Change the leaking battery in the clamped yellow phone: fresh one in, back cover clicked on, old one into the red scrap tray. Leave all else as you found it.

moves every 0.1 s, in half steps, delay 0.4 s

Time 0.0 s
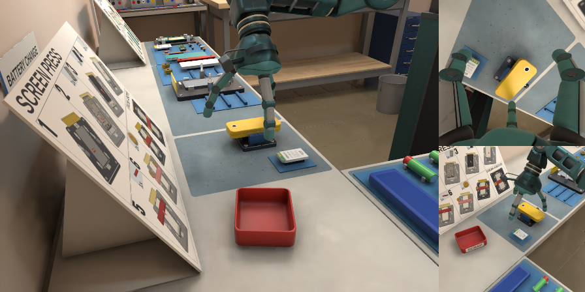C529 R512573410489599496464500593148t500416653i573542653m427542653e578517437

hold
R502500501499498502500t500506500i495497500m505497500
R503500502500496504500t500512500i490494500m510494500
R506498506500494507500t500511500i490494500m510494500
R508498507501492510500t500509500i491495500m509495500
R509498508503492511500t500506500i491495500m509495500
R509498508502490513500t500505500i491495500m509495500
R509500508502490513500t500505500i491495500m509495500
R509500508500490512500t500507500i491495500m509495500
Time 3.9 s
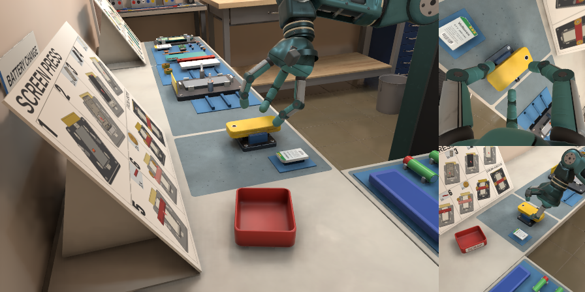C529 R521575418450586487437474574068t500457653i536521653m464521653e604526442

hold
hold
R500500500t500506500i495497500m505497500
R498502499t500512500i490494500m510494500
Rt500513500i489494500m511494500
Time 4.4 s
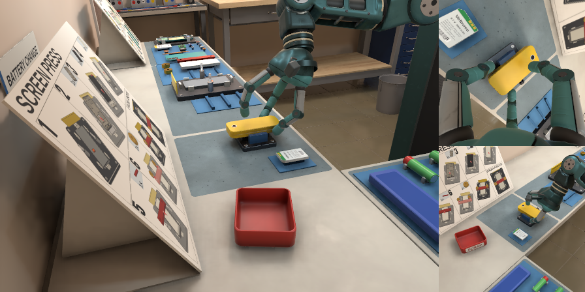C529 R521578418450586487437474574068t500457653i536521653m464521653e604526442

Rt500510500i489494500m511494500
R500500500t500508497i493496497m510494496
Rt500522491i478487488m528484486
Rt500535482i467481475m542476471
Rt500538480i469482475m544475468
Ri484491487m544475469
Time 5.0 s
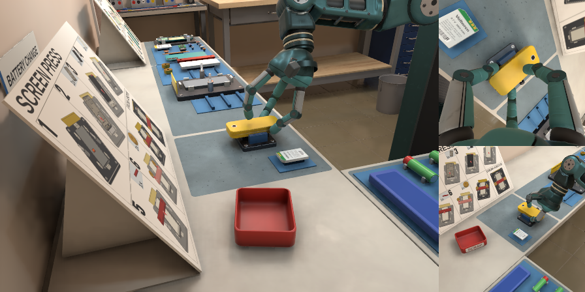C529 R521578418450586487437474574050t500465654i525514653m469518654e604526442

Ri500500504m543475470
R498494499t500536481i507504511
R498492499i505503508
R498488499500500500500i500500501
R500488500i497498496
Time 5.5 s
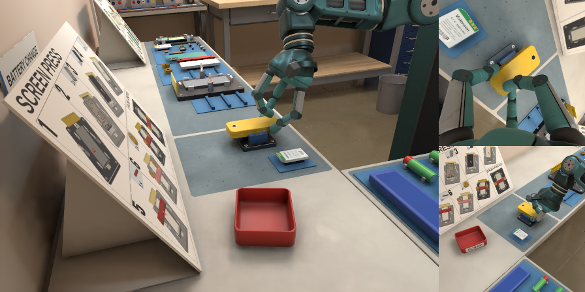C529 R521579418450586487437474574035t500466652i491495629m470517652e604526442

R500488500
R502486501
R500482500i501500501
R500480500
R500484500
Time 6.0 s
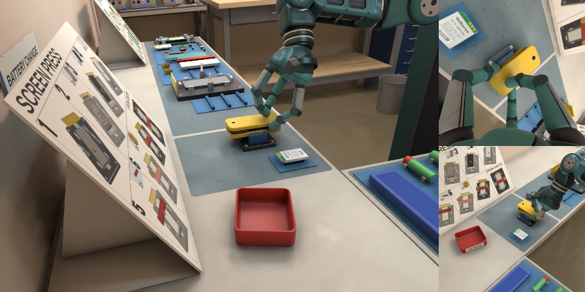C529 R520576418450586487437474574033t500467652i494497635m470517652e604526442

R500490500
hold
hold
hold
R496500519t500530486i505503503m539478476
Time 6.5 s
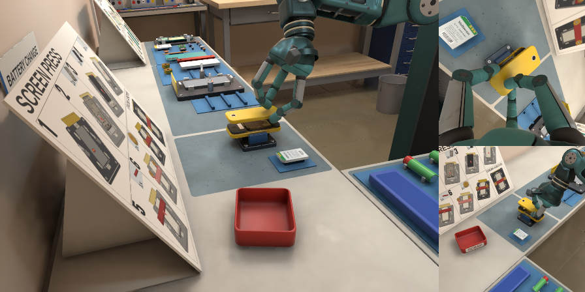C529 R521572418450586487437474574033t500467652i494497635m470517652e604526442

R491500539t500526489i509505506m534481481
R484500562t500523491i511506508m530484485
R480500581t500521493i510506507m528485487
R476502595t500519493i507504504m526486488
R475506597501500498500t500518494i505503502m525487489
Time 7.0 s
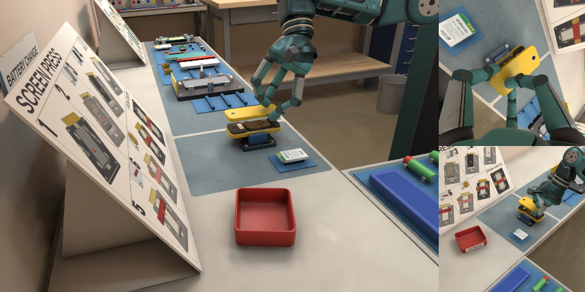C529 R520572422450586487437474574030t500466652i498499638m470517652e603526442

R479524574502500492500t500518494m524488490
R487544546506500485500t500517494i503501501m523488490
R493552519506498482500m522489491
R497546505504498486500t500516495i502501501m522489491
R498532499503500490500m522489491
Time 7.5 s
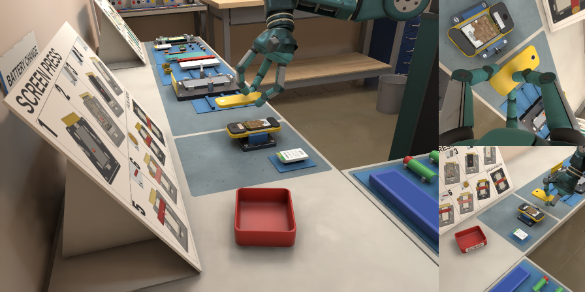C529 R514574444452587487437476573036t500465652i509505645m470517653e595524448

R501520498m521489491
Rm521489491
Rm521489491
Rm521489492
Rm521490492
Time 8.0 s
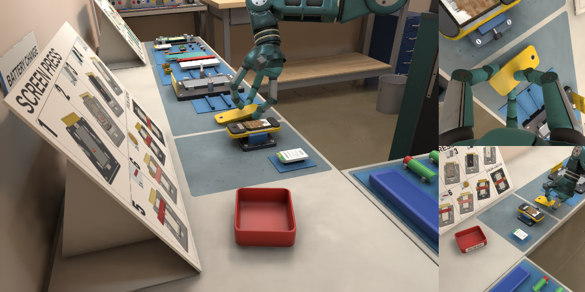C529 R513584446461592490434480572038t500465652i511506646m470517653e588521450

Rt500512496m516492494
Rt500504499m506497499
R500498500t500499500m499500500
R500496500t500499500i501501500
R500492500499500502500t500499500i502501501m499501500
R500478500499500506500t500498500i503502501m499501500
R503462499498500511500t500495500i508505502m496502500
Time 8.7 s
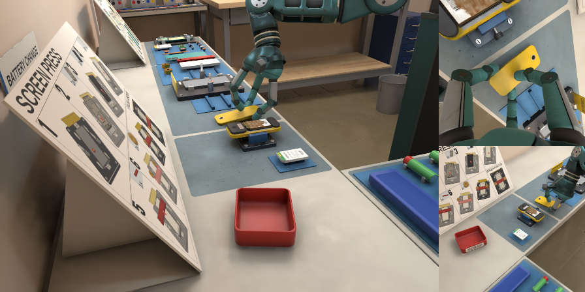C529 R513585446461592490434480572040t500464652i511506646m469518653e588521450

R504442489496502514500t500491499i519511504m492504499
R509434473494502518500t500494500i520511505m495503500
R513452440497502512500t500499500i516509504m498501500
R517480410i509505502
R518496396499500502500t500502500i505503501
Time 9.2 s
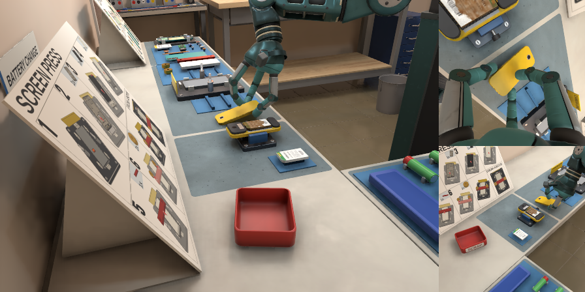C529 R514579446457589489435477572049t500459653i517510647m466520653e592523449

R517500405
R513500431
R508500456
R504500477
R503500488
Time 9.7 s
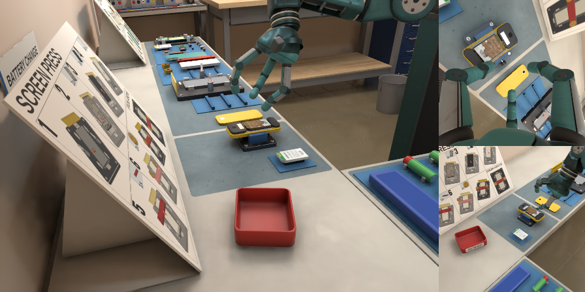C529 R517570427450586488438474574069t500457652i536521652m462522653e601525443

R501500494
hold
hold
hold
R499506502t500503500i498499500m503498500
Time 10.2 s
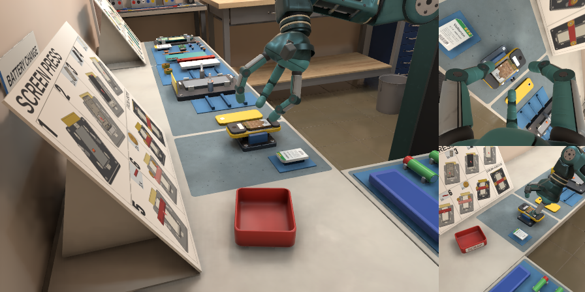C529 R519570418450586488438474574069t500457652i537521652m462522653e602526441

R499510502t500508500i493496500m508496500
R500512500t500512500i490494500m511494500
R500512500t500505500i496498500m504498500
R500512500t500505499i494496499m507496498
R500512500t500502500i499499500m502499500
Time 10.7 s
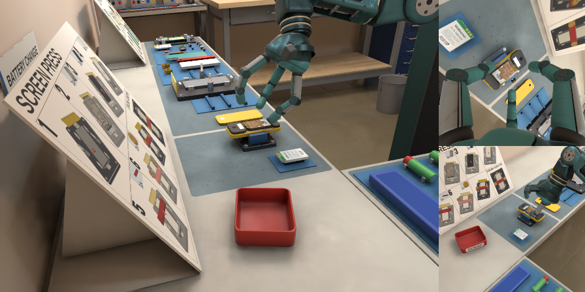C529 R518571418450586487437474574064t500460652i535520652m465520653e602526441

R502512501i498499499m503498499
R500512500t500508498i491495497m509495497
R500512500t500501500i500500501m500500501
R500510500t500505499i494496499m506496499
Rt500498501i502501502m497502502
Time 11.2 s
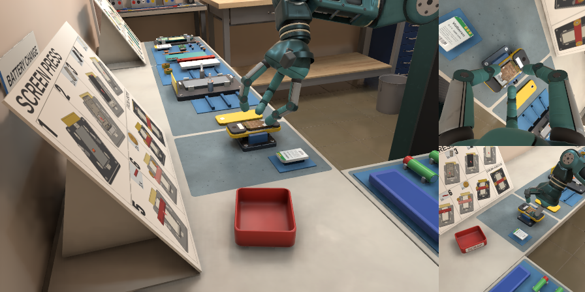C529 R519574418450586487437474574046t500468652i527516652m473516652e602526441

R500502500
hold
hold
R500500500t500502500i498499500m503499500
R500502500t500508500i493496500m508496500
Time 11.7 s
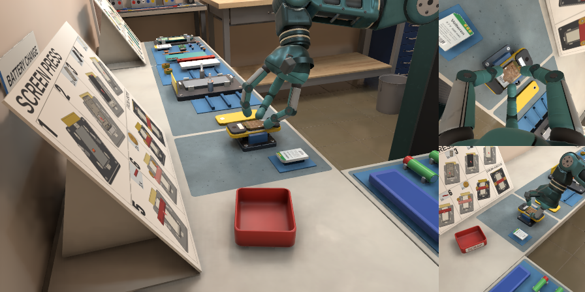C529 R519577418450586487437474574039t500472652i524514652m476514652e602526441

Rt500511500i489494500m511494500
Rt500511500
Rt500501499i498499498m504498497
Rt500504496i496498496m509495494
R498502499t500508495i493496495m513492492
Rt500508496
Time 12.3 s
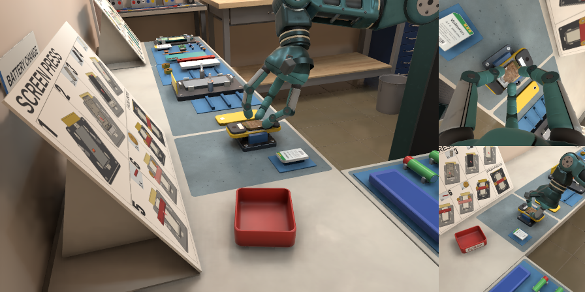C529 R519577418450586487437474574027t500477654i516509653m479512654e602526441

R500498500i496498498
hold
R500496500
hold
R500494500
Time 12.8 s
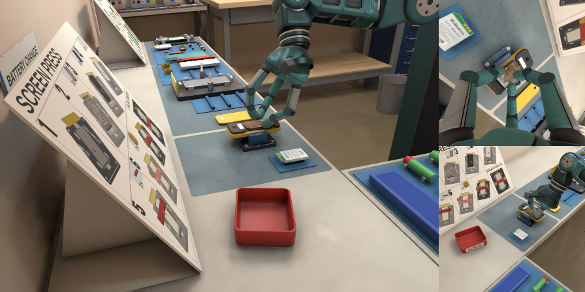C529 R519577418450586487438474574022t500476652i509505647m479512653e602526441

hold
R501494498
R501494498
R500484500
R500476500
R500472500
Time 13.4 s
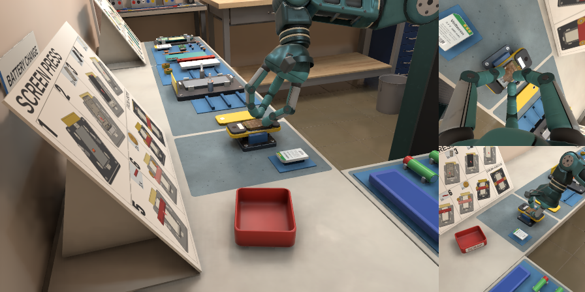C529 R519576418450586487438474574020t500477652i509505647m481511652e602526441

R502474501
R500482500
R500494500
hold
hold
